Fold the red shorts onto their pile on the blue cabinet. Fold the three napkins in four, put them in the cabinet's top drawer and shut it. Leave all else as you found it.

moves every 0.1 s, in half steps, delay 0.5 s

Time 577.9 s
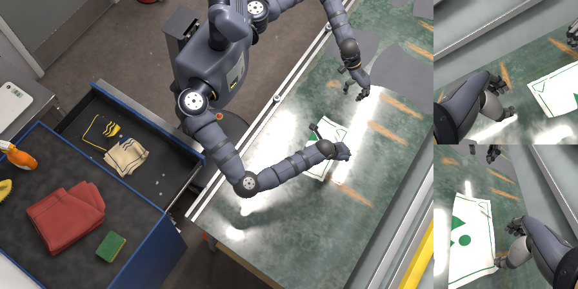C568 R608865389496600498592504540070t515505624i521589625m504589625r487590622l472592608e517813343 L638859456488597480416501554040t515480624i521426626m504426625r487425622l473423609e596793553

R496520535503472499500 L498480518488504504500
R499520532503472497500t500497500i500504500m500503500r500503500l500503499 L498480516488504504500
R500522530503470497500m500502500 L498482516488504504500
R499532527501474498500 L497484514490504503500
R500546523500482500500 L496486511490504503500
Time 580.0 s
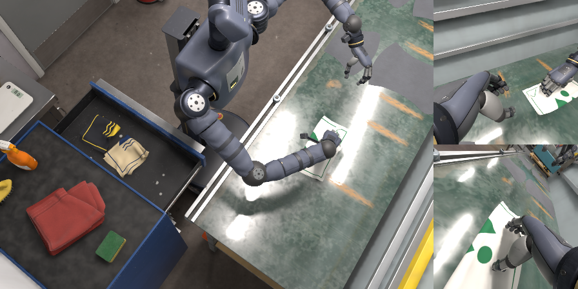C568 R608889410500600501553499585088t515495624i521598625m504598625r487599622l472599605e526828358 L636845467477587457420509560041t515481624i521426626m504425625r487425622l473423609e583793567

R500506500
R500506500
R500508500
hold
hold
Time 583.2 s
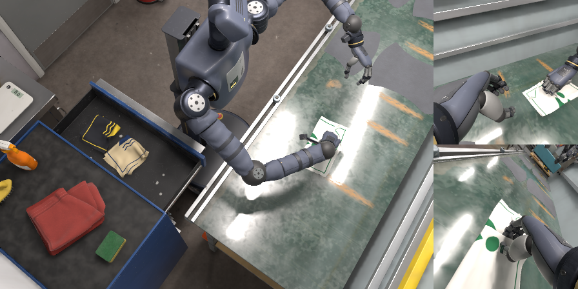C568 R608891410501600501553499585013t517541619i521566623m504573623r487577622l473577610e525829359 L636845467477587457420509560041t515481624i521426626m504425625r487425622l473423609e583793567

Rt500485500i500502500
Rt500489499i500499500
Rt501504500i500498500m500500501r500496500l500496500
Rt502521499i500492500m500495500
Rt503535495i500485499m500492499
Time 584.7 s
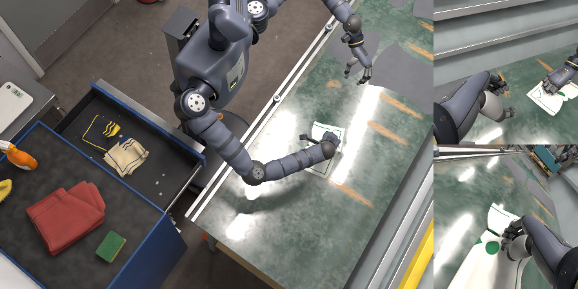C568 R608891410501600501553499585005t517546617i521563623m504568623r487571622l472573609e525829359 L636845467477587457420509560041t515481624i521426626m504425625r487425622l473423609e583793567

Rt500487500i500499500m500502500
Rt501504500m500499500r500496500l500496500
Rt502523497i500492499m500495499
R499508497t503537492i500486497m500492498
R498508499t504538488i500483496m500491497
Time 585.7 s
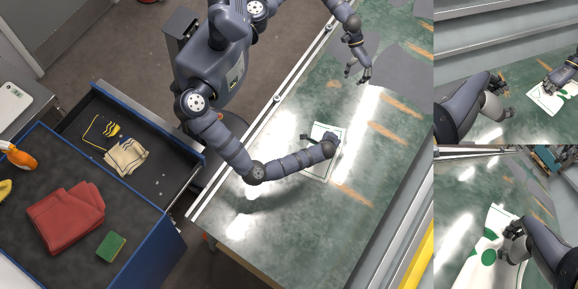C568 R608891410501600501553499585024t515532622i521570625m504572624r487572622l472574609e526829359 L636845467477587457420509560041t515481624i521426626m504425625r487425622l473423609e583793567

R499510497t499492504i500501501r500496500l500496500
R499510497t499493502i500502501m500500501r500498500l500498500
Rt499492502i500504501m500502501r500501500l500502500
Rt499488503i500505502m500503502r500505500l500505500
R499508497t500488503i500506502m500504502r500505500l500506500
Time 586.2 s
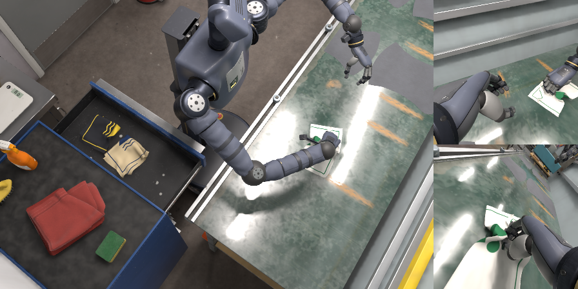C568 R608891410501600501553499585001t517547618i521562623m504565623r487566622l472568609e525829359 L636845467477587457420509560041t515481624i521426626m504425625r487425622l473423609e583793567

Rt500495502i500504501m500502501r500498500l500498500
Rt501504500i500499500m500499500l500495500
Rt501510498i500496499m500497499
Ri500495499
Rt501515495i500492498m500495499r500498500l500499500
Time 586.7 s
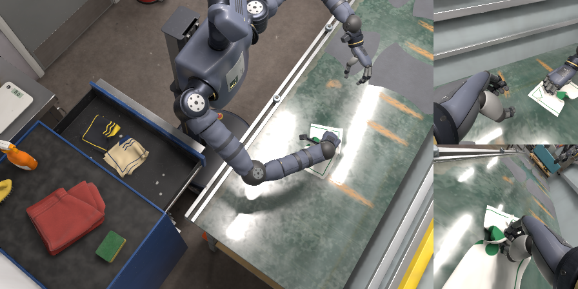C568 R608891410501600501553498585012t515536622i521563624m504564624r487564622l472566609e525829359 L636845467477587457420509560041t515481624i521426626m504425625r487425622l473423609e583793567

Rt502518492i500490497m500494498l500499500
Rt503521489i499488496m500493498r500498500l500498500
Rt503521489i499487496m501493498r500498500
hold
Rt503521489i500486495r500498500l501499500
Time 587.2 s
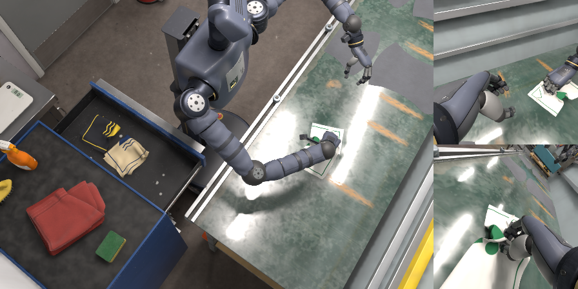C568 R608891410501600501553499585008t516540622i521562624m504563624r487562622l472563609e526829359 L636845467477587457420509560041t515481624i521426626m504425625r487425622l473423609e583793567

Rt503522489i500485495m500493498r501497500l501498500
Rm500492497
Rt503523488l500498500
Ri498484494m500492497r500498499
Rl500499500
hold
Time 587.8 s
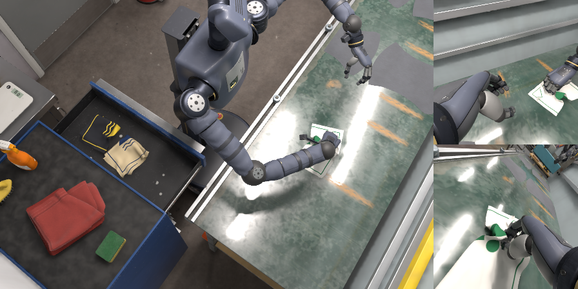C568 R608891410501600501553498585000t516545621i521560624m505560624r487560622l472561609e525829359 L636845467477587457420509560041t515481624i521426626m504425625r487425622l473423609e583793567

Rl500499500
Rt503524487r500499500
hold
Rm501492497
hold
R499508497
R499504497m500492497
R498498499497500503500
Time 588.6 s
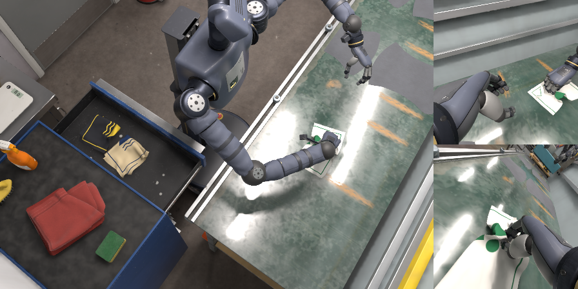C568 R608891410501600501553498585000t516545621i520560624m504559624r488556622l473558609e525829359 L636845467477587457420509560041t515481624i521426626m504425625r487425622l473423609e583793567

R498490499i500483494r500499500
R500480500l500499500
R500474500r500499500
R500472500t503525487m500492497r500499500
R500472500i500482493
R500474500
R500474500r500499500l500499500
R500474500t503526486m501491496
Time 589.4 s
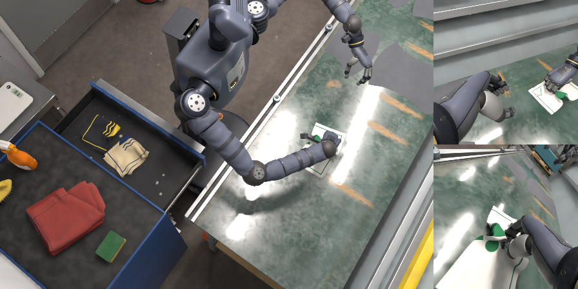C568 R608889410500600500553500585000t516545621i520560625m504558624r488556622l473558609e526828358 L636845467477587457420509560041t515481624i521426626m504425625r487425622l473423609e583793567

R500474500
R500474500
R500474500
R500474500
R500476500
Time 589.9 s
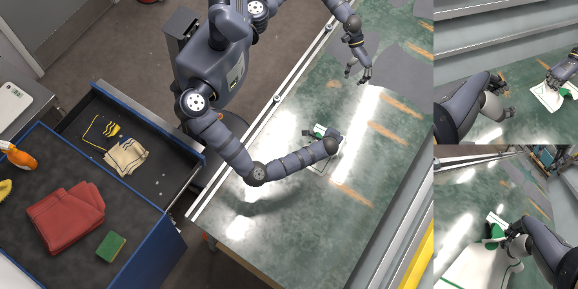C568 R608882410500600500553500585000t517545622i521560625m503558625r487555622l472557609e526825356 L636845467477587457420509560041t515481624i521426626m504425625r487425622l473423609e583793567

R500480500
R500486500
R500492500
hold
hold
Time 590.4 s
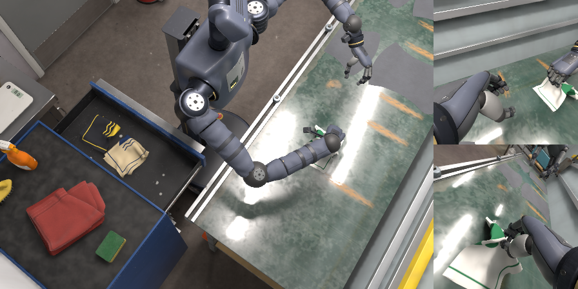C568 R608875410500600500553500585000t517545622i521560625m504558625r487555622l472556609e526822355 L636845467477587457420509560041t515481624i521426626m504425625r487425622l473423609e583793567

hold
R498490499 L500498500
R497478501e503482492 L500498500503498499500
R500464500 L499496502503498497500
R500456500 L499496504503498497500
R499448502 L499494504505496498500
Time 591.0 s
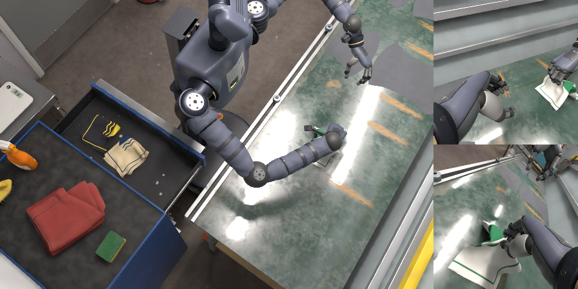C568 R608871410500600500553500585000t517545622i521560625m504558625r487555622l472556609e527820354 L636845467477587457420509560041t515481624i521426626m504425625r487425622l473423609e583793567

R497444501 L499494504506496496500
R497444501 L498492506506496496500
R497446503 L498492506506496496500
R494448506 L497490508508496494500
R492450512499502502500 L495490509508494494500
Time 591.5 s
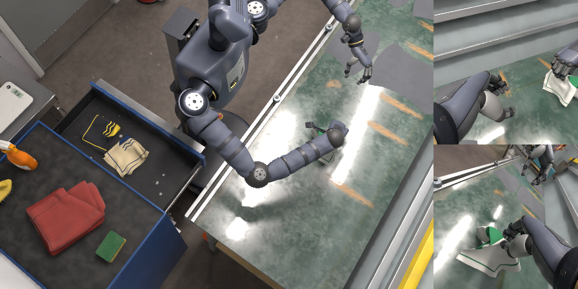C568 R608863410500600500553500585000t517545622i521560625m504558625r487555622l472556609e527816353 L636845468479589459420509559041t515481624i521426626m504425625r487425622l473423609e582793568

R487450519e502466494 L495488509508492494500
R482450528e505468498 L494486511511492493500
R479452531500502500500 L495486513511492493500
R476454532 L495486515510492495500
R473456529 L495484515510492495500
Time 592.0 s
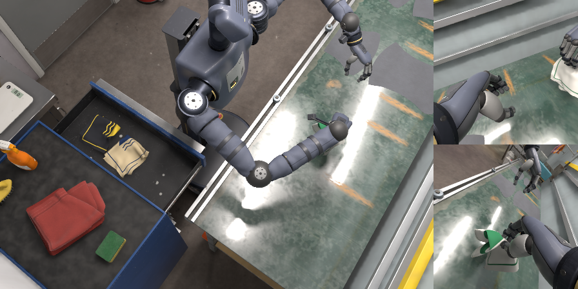C568 R607848411499600500553501585000t517545622i521560625m504558625r487555622l472556609e528809351 L636843469485592464418508556041t515481624i521426626m504425625r487425622l473423609e581793569

R472458526 L495484515511492493500
R469458521500502500500 L496484518511492493500
R466458518 L496484518511492493500
R464460517 L497482520511492493500
R464462519500502500500 L498482523512492496500
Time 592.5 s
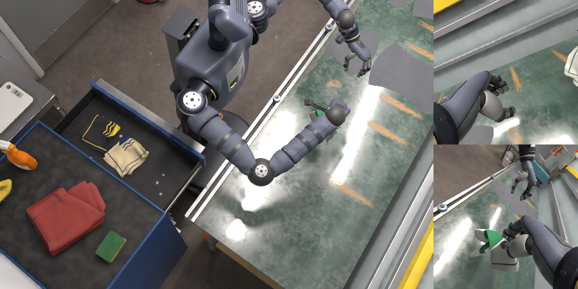C568 R602836418499600499554501584000t517545622i521560625m504558625r487555622l472556609e529802350 L635840473492595471414508551041t515481624i521426626m504425625r487425622l473423609e579792570

R464466517e493472491 L498482523512494496500
R466470513 L499484521510494495500
R473478510 L498488516508494496500
R480484508 L499492510505496498500
L501496504
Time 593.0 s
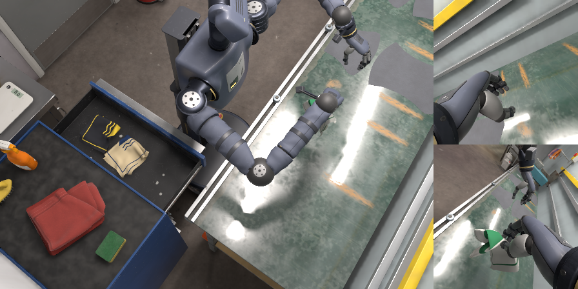C568 R593824424500600499555501583000t517545622i521560625m504558625r487555622l472556609e528796349 L634835479501598481411509544041t515481624i521426626m504425625r487425622l473423609e577792572

R497498501
hold
hold
hold
hold
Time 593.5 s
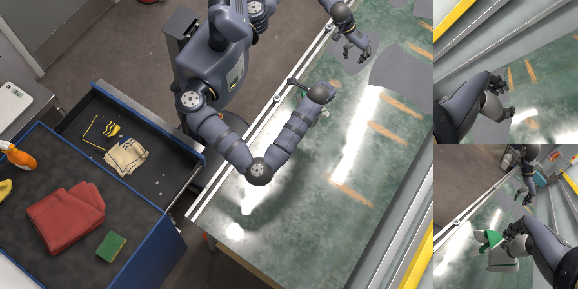C568 R585818427500600499556501583000t517545622i521560625m504558625r487555622l472556609e526791347 L634832484504599488409509540041t515481624i521426626m504425625r487425622l473423609e576792573

R500500500500502500500
hold
R498498499
hold
hold
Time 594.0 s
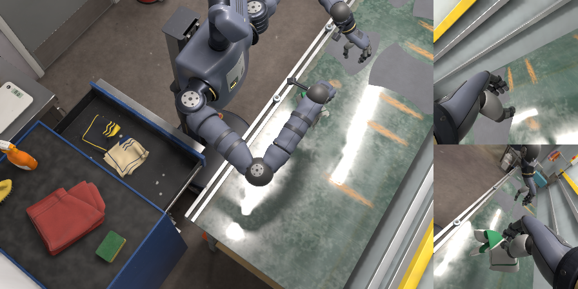C568 R585818427499600499556501583000t517545622i521560625m504558625r487555622l472556609e526791347 L634832484504599488409509540041t515481624i521426626m504425625r487425622l473423609e576792573

R500500500
hold
hold
hold
hold
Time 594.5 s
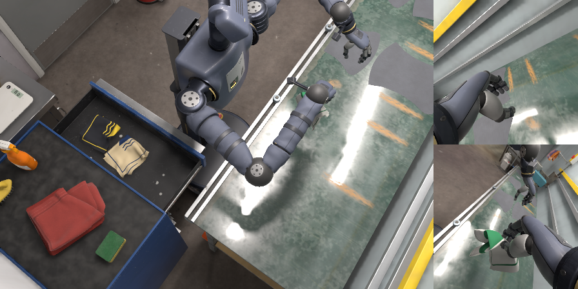C568 R585818427499600499557501582000t517545622i521560625m504558625r487555622l472556609e526791347 L634832484504599488409509540041t515481624i521426626m504425625r487425622l473423609e576792573

hold
hold
hold
hold
hold
